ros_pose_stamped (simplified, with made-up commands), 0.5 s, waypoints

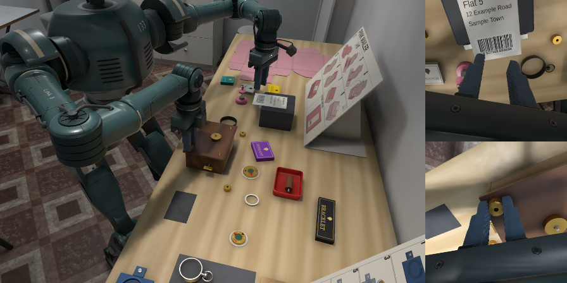R 333 12 84, 0 0 -100, -24 97 0, 18. L 338 357 134, 1 -1 -100, 4 -100 1, 30. Base. Camera 804 -472 646, -48 60 -63, 77 64 2
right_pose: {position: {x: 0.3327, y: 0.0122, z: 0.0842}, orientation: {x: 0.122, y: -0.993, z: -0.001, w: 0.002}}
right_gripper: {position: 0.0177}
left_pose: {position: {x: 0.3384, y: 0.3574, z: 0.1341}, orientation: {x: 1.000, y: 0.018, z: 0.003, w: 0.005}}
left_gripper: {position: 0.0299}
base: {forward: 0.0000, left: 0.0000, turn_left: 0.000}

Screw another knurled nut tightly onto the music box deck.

right_pose: {position: {x: 0.3327, y: 0.0124, z: 0.0841}, orientation: {x: -0.463, y: -0.886, z: 0.001, w: 0.004}}
right_gripper: {position: 0.0087}
left_pose: {position: {x: 0.3386, y: 0.3575, z: 0.1342}, orientation: {x: 1.000, y: 0.018, z: 0.003, w: 0.005}}
base: {forward: -0.0001, left: 0.0000, turn_left: 0.000}
